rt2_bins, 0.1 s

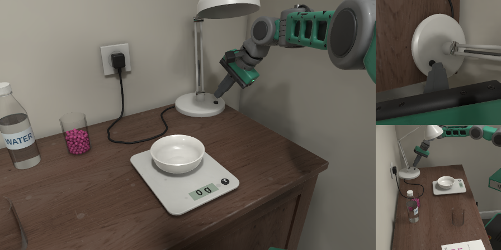R 758 325 54, 28 49 -82, 41 72 57, 0. Camera -94 237 411, 85 19 -49, 22 -98 0

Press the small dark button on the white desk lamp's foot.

0 128 128 128 128 128 128 255
